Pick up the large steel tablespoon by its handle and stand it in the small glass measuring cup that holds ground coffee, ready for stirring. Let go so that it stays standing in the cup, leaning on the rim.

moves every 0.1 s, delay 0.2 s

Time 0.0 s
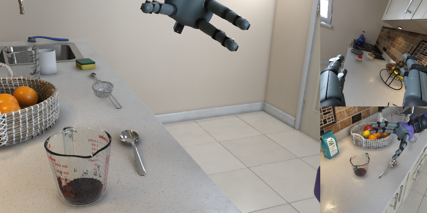C520 R519516387501507400408460496126t518426647i518574647m482574647r482426647e591474436

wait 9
R500500500501500500500
R499501501504501501500t500506500i500494500m500494500r500506500
R498502502508502502500t500512500i500489500m500489500r500511500
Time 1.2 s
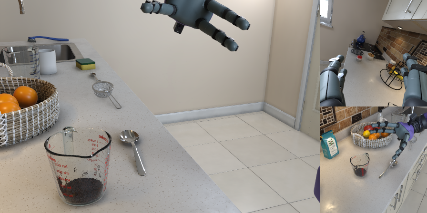C520 R519516387501507400408460496126t518426647i518574647m482574647r482426647e591474436

R497503504513503502500i500489500m500489500r500511500
R497503504516503503500t500509499i500489499m500489499r500511499
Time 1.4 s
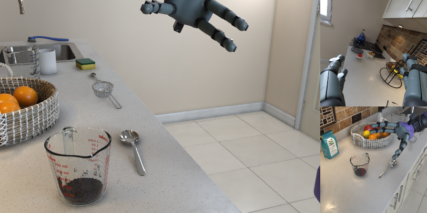C520 R518516387501510400409459495126t518427647i518573647m482573647r482427647e591473435

R496505504518504504500t500506500i500489500m500489500r500511500
R495507505519505504500t500506500i500489500m500489500r500511500
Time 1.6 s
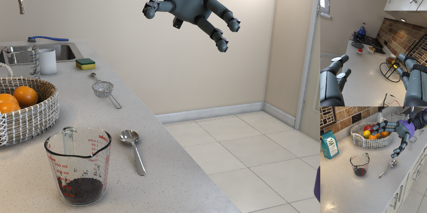C520 R517518388498522403409458493109t518438647i518563647m482563647r482437647e593471432

R495507506519505504500t500506500i500488500m500488500r500512500
R495508506519505504500t500507500i500489499m500489499r500511499
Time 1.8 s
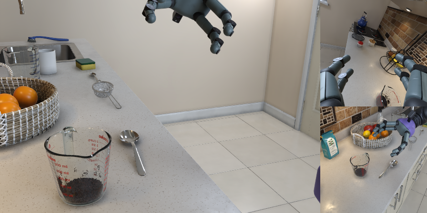C520 R516519389493536407411457490099t518441647i518556647m482556647r482444647e595469428

R494510506520505504500t500507500i500489494m500489494r500511494
R494511506520505504500t500508500i500488489m500488489r500512489
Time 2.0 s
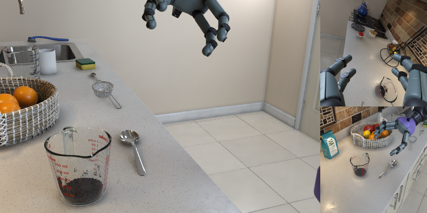C520 R515522391489548413411456487088t518445647i518549647m482549647r482451647e597466423

R494512506519505504500t500508498i500487485m500487485r500513485
R493514506519505504500t500509495i500489489m500489489r500511489
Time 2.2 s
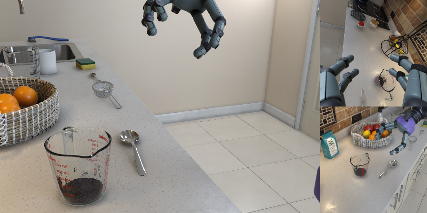C520 R513524392484561422412455483076t518450647i518542644m482542644r482458644e599464418

R493516507520506504500t500509492i500490494m500490494r500510494
R492517508520506505500t500510488i500491498m500491498r500509498
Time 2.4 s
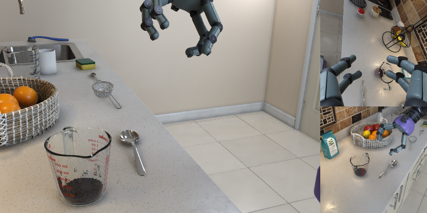C520 R512528394479571432413455480062t518455646i518533634m482533634r482467634e601463414

R492519508519506505500t500512488i500494499m500494499r500506499
R491523509519506504500t500510492i500496500m500496500r500504500
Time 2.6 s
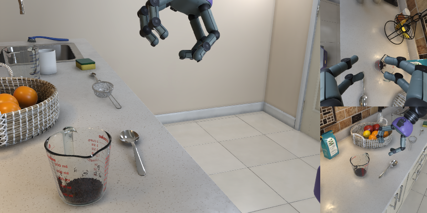C520 R510532396474579445413455477051t518461641i518528631m482528631r482472631e603462410

R490527510520506503500t500508496
R489531511520506503500t500506499i500499500m500499500r500501500
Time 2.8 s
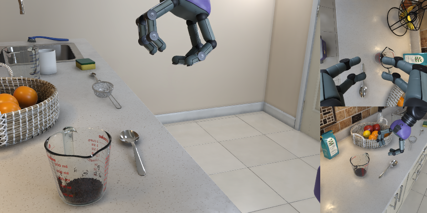C520 R508535398470584455414455475042t518467634i518524631m482524631r482476631e605461406

R487536513519507503500t500505500
R486541514518507501500
